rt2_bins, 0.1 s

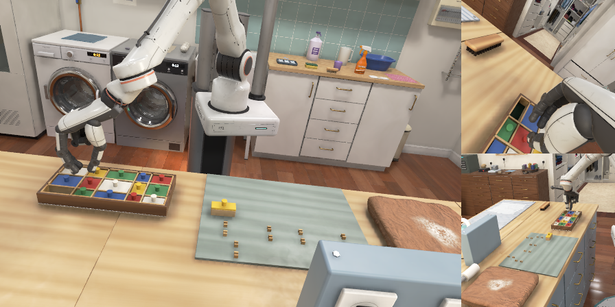R 466 -493 94, 1 -1 -100, -22 -97 0, 16, tips 21 48 176, 34 86 178, 9 85 178, -14 58 87, -31 56 79. Base. Camera 1259 -343 579, -84 26 -48, 24 96 12

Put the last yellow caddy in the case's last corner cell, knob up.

0 134 145 128 128 128 128 223 128 128 128 128 128 128 128 128 128 128 128 128 128 128 130 128 128 128
